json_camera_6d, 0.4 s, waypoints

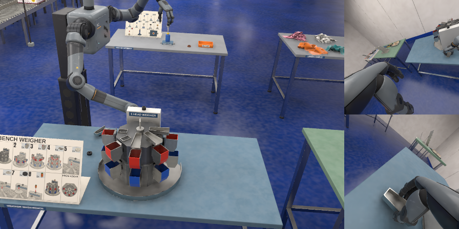R -137 141 1943, -6 86 51, 99 11 -8, 34, tips 17 19 124, 26 70 125, 6 70 126, -13 40 66. L -49 -642 2173, -4 86 52, -74 -37 56, 69, tips 17 -4 124, 27 -89 125, 6 -89 125, -13 -40 67. Base. Camera 1865, 5 -86 -51
{"right": {"position": [-0.137, 0.141, 1.943], "rotation": [0.122, -0.497, 0.859, 0.991, 0.109, -0.078], "gripper": 0.034, "thumb": [0.017, 0.019, 0.124], "index": [0.026, 0.070, 0.125], "middle": [0.006, 0.070, 0.126], "ring": [-0.013, 0.040, 0.066]}, "left": {"position": [-0.049, -0.642, 2.173], "rotation": [-0.667, 0.362, -0.652, -0.744, -0.370, 0.556], "gripper": 0.069, "thumb": [0.017, -0.004, 0.124], "index": [0.027, -0.089, 0.125], "middle": [0.006, -0.089, 0.125], "ring": [-0.013, -0.040, 0.067]}, "base": [0.000, 0.000, 0.000]}

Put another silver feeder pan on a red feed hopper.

{"right": {"position": [-0.137, 0.136, 1.941], "rotation": [0.122, -0.497, 0.859, 0.991, 0.109, -0.078], "gripper": 0.018, "thumb": [0.019, 0.036, 0.120], "index": [0.026, 0.064, 0.123], "middle": [0.006, 0.063, 0.122], "ring": [-0.013, 0.040, 0.063]}, "left": {"position": [-0.049, -0.642, 2.173], "rotation": [-0.667, 0.362, -0.652, -0.744, -0.370, 0.556], "gripper": 0.069, "thumb": [0.017, -0.004, 0.124], "index": [0.028, -0.089, 0.125], "middle": [0.006, -0.089, 0.125], "ring": [-0.013, -0.040, 0.067]}, "base": [0.000, 0.000, -0.001]}
